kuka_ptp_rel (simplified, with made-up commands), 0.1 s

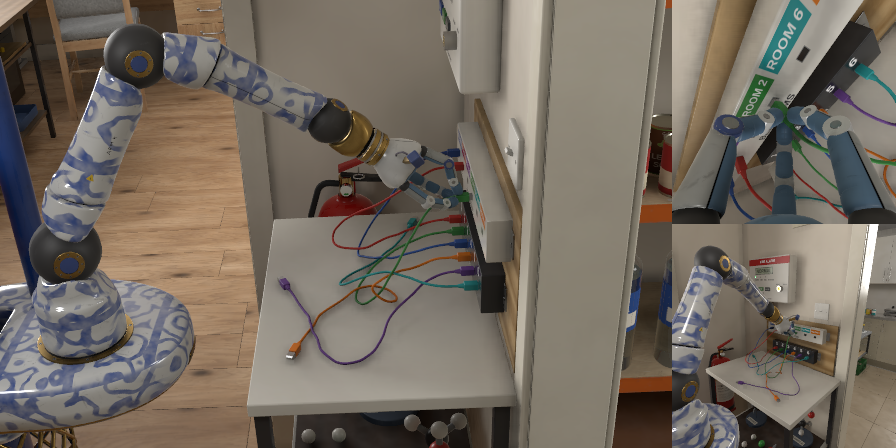R joints -22 23 -5 101 106 -12 85, 694 139 1073, 81 1 -58, -58 -2 -81, 6, tips 0 -10 145, 10 7 147, -10 6 147. Torso joints 514. Base. Camera 553 -1216 1763, -4 88 -48, 100 1 -6

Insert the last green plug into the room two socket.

PTP_REL {A1 0.78, A2 0.35, A3 0.81, A4 -0.74, A5 1.13, A6 -0.25, A7 -1.44}
GRIP(0.0)
SET_thumb({thumb_x 0.0, thumb_y -1.0, thumb_z 0.6})
SET_middle({middle_x 1.1, middle_y -0.8, middle_z -0.1})
